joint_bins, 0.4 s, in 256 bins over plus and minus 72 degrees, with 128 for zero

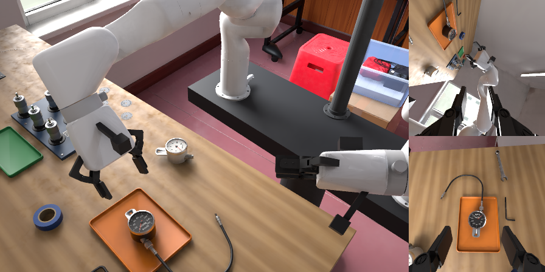R joints 45 45 -55 76 71 86 -106, 672 -90 166, -1 59 -81, 100 1 -1, 82. L joints -7 -25 7 154 108 61 -11, 479 162 251, 56 -82 -14, 48 18 86, 36. Camera 881 355 730, -51 -52 -69, -71 70 0

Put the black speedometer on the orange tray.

done
